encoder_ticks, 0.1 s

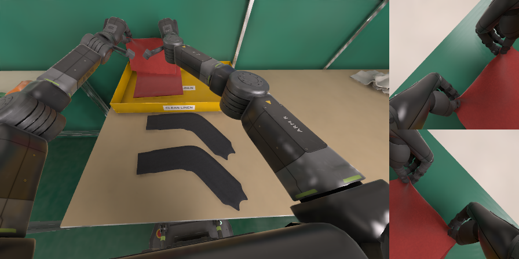R joints 93 -6 -82 30 -7 -31 75, 853 14 191, 79 -7 -62, 61 21 76, 0, tips 16 38 125, 22 51 126, 5 52 126, -13 47 121, -27 49 109. L joints 91 22 -76 40 38 -5 27, 869 193 192, 78 -7 -62, -57 31 -76, 0, tips 16 -37 124, 21 -52 126, 5 -50 126, -13 -47 122, -28 -49 109. Torso joints 193. Base. Head -8 48. Camera 146 -10 463, 54 -9 -83, -14 -99 2
3111,1980,1121,2389,1970,1690,2903,0,16,38,125,22,51,126,5,52,126,-13,47,121,-27,49,109,3086,2293,1188,2506,2482,1987,2351,0,16,-37,124,21,-52,126,5,-50,126,-13,-47,122,-28,-49,109,193,0,0,2048,1957,2593

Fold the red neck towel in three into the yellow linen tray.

3112,1985,1121,2400,1973,1683,2900,0,19,72,107,18,30,116,5,40,120,-12,47,122,-27,49,109,3081,2296,1201,2514,2472,1982,2350,0,19,-70,108,19,-31,116,5,-40,120,-13,-48,122,-28,-50,109,193,0,0,2048,1958,2593
